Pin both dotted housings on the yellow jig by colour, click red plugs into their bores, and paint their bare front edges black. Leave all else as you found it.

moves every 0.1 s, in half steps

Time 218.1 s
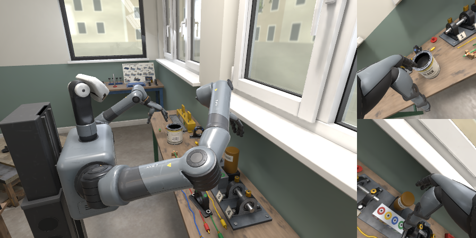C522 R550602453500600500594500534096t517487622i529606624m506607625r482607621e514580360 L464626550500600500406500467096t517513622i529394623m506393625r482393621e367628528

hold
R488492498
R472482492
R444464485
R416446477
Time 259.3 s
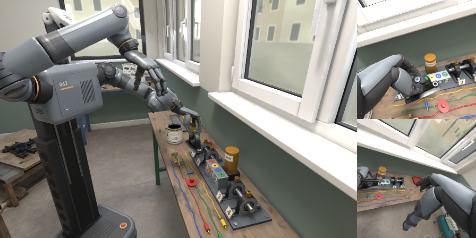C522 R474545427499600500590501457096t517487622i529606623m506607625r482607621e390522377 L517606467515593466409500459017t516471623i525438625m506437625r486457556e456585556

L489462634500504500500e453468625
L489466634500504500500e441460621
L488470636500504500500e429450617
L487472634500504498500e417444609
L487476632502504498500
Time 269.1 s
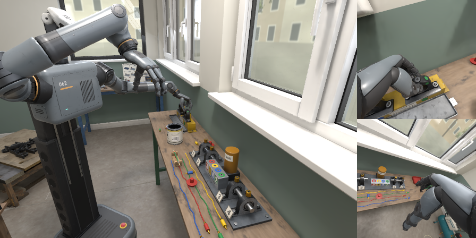C522 R473545427499600500590501457096t517487622i529606623m506607625r482607621e390521377 L513630609511591461403501474017t516471623i525438625m506438624r486457556e398583599

L498510498t500501500i500499500m500499500
Lt500501500i500498500m500498501
Lt500500499i500497500m500497501
Lt500501499i500497500m500496501
R500500500 L498502500t501505500i501493500m500491502r500501502
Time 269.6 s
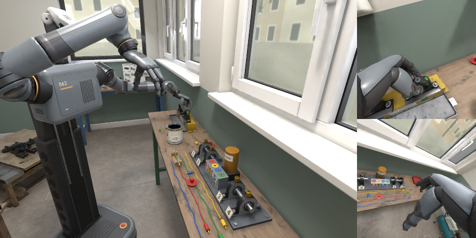C522 R473545427499600500590501457096t517487622i529606623m506607625r482607621e390521377 L513630609511591461403500474022t516474623i525435625m506437622r486457556e398583599

L498488500t501508500i501490500m500485502r500502506
L498472500t501506500i501492500m500484502r500502508
L498458500t500503500m500493501r500502506
L498456500m500501500r500500505
R500500500 L498470500m500504500
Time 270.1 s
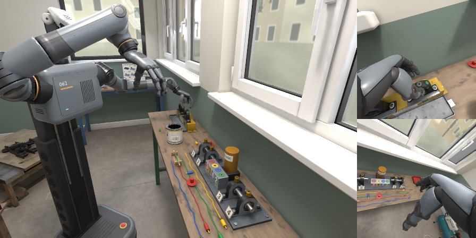C522 R473545427499600500590501457096t517487622i529606623m506607625r482607621e390521377 L513622609510591460403500474041t517481623i526426625m506422625r487460565e397580601

L500484500t500499500
Lm500502500r500500501
hold
hold
hold
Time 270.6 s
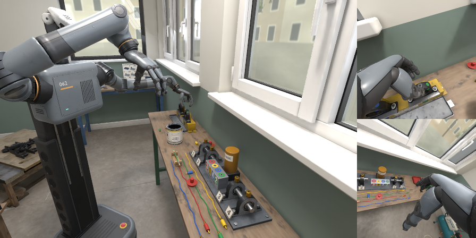C522 R474545427499600500590501457096t517487622i529606623m506607625r482607621e390521377 L513621609510591460403499474038t517481623i526426625m506426625r487460567e397579601

hold
hold
L502502500
L504502498
R498500498
hold
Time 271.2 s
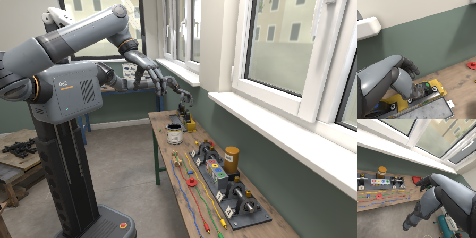C522 R473545427499600500590501457096t517487622i529606623m506607625r482607621e390522377 L514621609510591460403499474038t517481623i526426625m506426625r487460567e398580601

hold
L496498498i500502500m500501500
L482488494498500502500t500499500i500503500e482490506
L468478484496496508500t501492499i500506499m500504499r500500499
R498498500 L456470458490488522500t500499500i500502500m500501500r500500501
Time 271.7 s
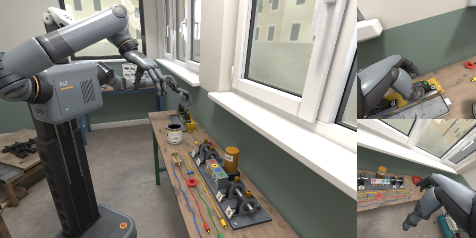C522 R473545427499600500590501457096t517487622i529606623m506607625r482607621e390522376 L510618607508591459404497473035t517479623i526429625m506427625r487460567e394578602

L451468429482482536500t500493499i500504499m500504499r500500499
L467478410482478544500t500502500i500498500m500499500r500500501
L487494396485476550500
L507508390493474550500t500503501m500499501e568460509
L521516386501474546500e588454503
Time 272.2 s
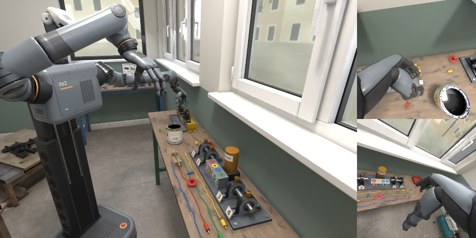C522 R473545427499600500590500457096t517487622i529606623m506607625r482607621e390521377 L503614582484583446421456456033t517478623i526429625m506428624r487460567e400570605

L529522384512474538500
L533526390520476532500
L535526404524478522500
R500500500 L537526418526478514500e596490457
L541534422530476506500e591536441
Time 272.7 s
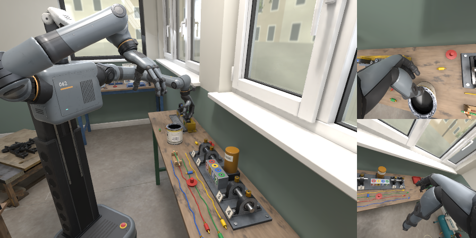C522 R473545427499600500590500456096t517487622i529606623m506607625r482607621e390521377 L512621555472586457448449432033t517478624i526428625m506429625r487460567e429560598

L549540417534478500500e591560423
L557546413538478492500
L565550413540478484500
L573554421540478478500
L575558437536480474500
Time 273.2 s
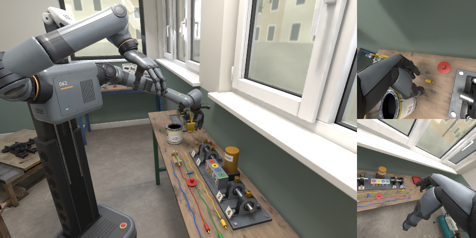C522 R473545427499600500590500457096t517487622i529606623m506607625r482607621e390521377 L530634535486598486463482409033t517478624i526428625m506429625r487460567e452576572

L568554459526486476500
L558548481516492482500
L540534496508496490500
L522522504
L510512506
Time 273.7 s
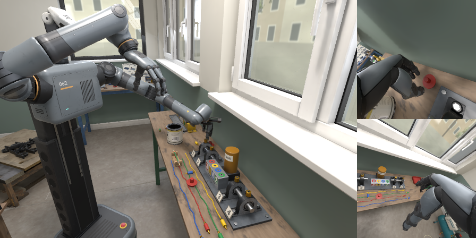C522 R473545427499600500590501457096t517487622i529606623m506607625r482607621e390521377 L544644530500600501469500405033t517478624i526428625m506429625r487460567e459581553

L504506502
R500500500
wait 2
L500500500
R498500500
hold
L500502498
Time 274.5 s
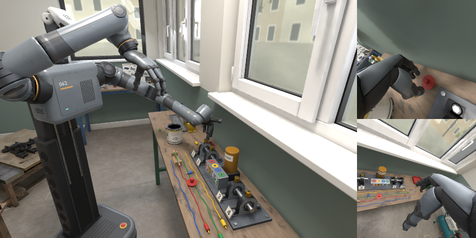C522 R473545427499600500590501457096t517487622i529606623m506607625r482607621e390521376 L545645531500600500469500405033t517478624i526428625m506429625r487460567e459581552

L510512502
L520526506500502500500
L516536504
L508540502t500497500i500502500m500503500
L502534500t500494500i500505500m500506500
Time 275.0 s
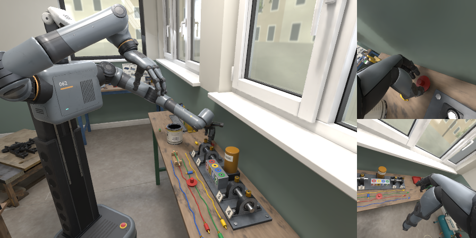C522 R473545427499600500590501457096t517487622i529606623m506607625r482607621e390521376 L548653531500600500468500405033t517478624i526429625m506429625r487460567e460582546

L500524500t500494500
L498512500t500495500i500505500m500506500
Lt500496500i500505500m500506500
Lt500495500i500505500m500506500
Lt500495500i500505500m500506500
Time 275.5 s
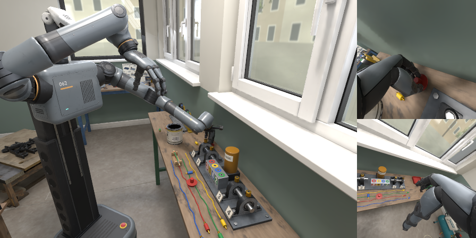C522 R473545427499600500590501457096t517487622i529606623m506607625r482607621e390521376 L548656531500600500468500405016t517470624i525436625m506439625r487460567e460584545

Lt500495500i500505500m500506500
Lt500500499i500505500
Lt500497499i500501500m500502499r500500499
Lt501491497i500502498m500504497r500500498
Lt501485496i500504498m500505497r500500497
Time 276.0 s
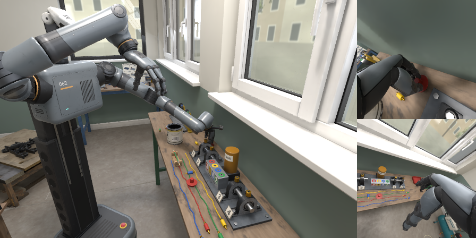C522 R473545427499600500590501457096t517487622i529606623m506607625r482607621e390521376 L548656531500600500468500405011t517469624i525440625m506442625r487460566e460584545

Lt501485496i500505498m500506497r500500497
L500498500i500506498r500500497
L498482500r500500497
L492460500t501488496m500507497r500500497
L470438502508508502500r500500497e495482562
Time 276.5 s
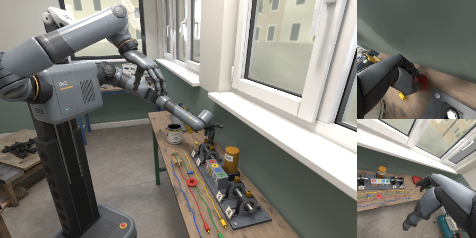C522 R473545427499600500590501457096t517487622i529606623m506607625r482607621e390521376 L547652531500600500468500405009t517466623i525439624m506442625r487460562e459583548

L444420505518518504500e489476582
R498498502 L428418517526528508500r500499497e483472586
L422422529534534512500e479462584
L422434539538538514500
R500500498 L423444545540542514500r500499498
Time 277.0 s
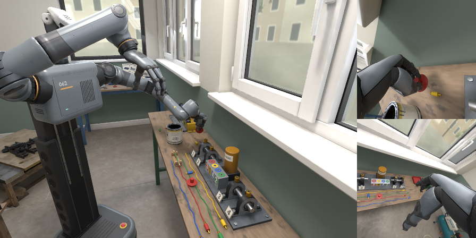C522 R473545427499600500590501457096t517487622i529606623m506607625r482607621e390521377 L528631538496596526444520420009t517467623i525439624m506442625r487459558e454574571

L427452553542542514500
L427458559542542514500
L429464563542542514500
L429470567542542514500
L433474571542542514500
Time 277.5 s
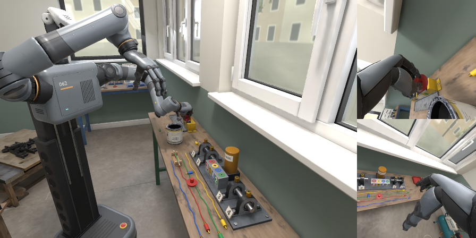C522 R473545427499600500590501457096t517487622i529606623m506607625r482607621e390522377 L509619555503579562415534460009t517467623i525439624m506442625r487458556e443557589

L435478575544544514500
L437484575544544514500
L439488577544542514500
L441490581544542514500
L445494583542544512500
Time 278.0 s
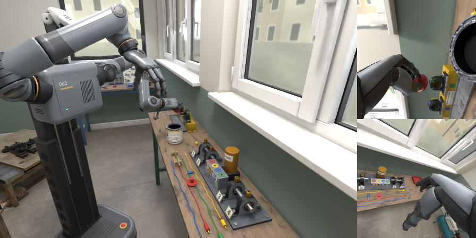C522 R473545427499600500590501457096t517487622i529606623m506607625r482607621e390522377 L492614577525549583405527513009t517466623i525439624m506442625r487458556e430530596

L447498583542544512500
L449502583542544514500
L455506588544544514500
L459510590544544514500
L461514594542544514500
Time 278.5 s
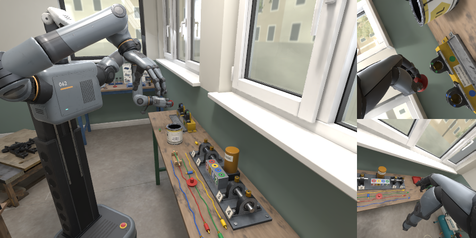C522 R473545427499600500590501457096t517487622i529606623m506607625r482607621e390522377 L479614601557520580419499558009t517466623i525439624m506442625r487458556e426515592

L467518594542544512500
R500500502 L473524596544546514500
L481530596544544514500
L493536594542542512500
L505544592542542512500
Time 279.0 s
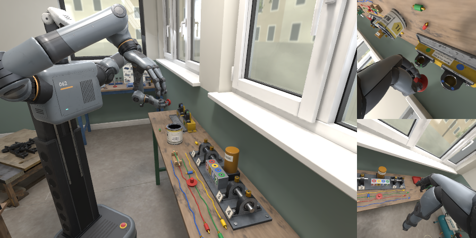C522 R473545427499600500590501457096t517487622i529606623m506607625r482607621e390522377 L473619624583503556448465578009t517466623i525439624m506442625r487458556e426523596

L523554586540540512500
R500500498 L541564580538538512500
L551562561526526508500
L550552539514510506500
L540536520
